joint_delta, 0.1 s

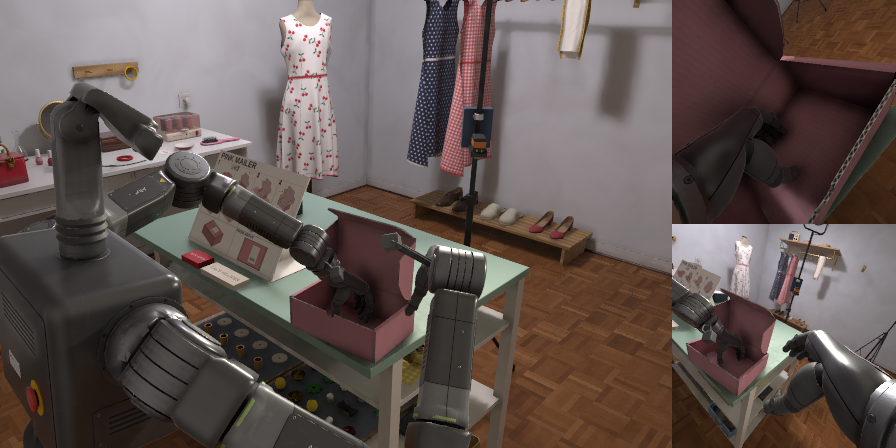R joints 48 48 -12 110 79 -73 17, 512 -213 1033, 13 51 -85, 87 35 35, 84, tips 15 -3 124, 21 96 125, 4 96 125, -12 97 122, -28 97 106. L joints 106 18 -122 83 72 -41 61, 596 44 819, -5 1 -100, -95 31 5, 52, tips 15 -13 124, 21 -81 126, 4 -80 126, -12 -81 121, -27 -83 109. Torso joints 229. Base. Camera -204 -765 1516, 63 68 -37, 73 -68 0

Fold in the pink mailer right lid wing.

R500500500501500500501501t500500500i500500500m500500500l500500500 L515504506507522473497512t500503500i500490500m499490502r500493500l500497500 B500500500
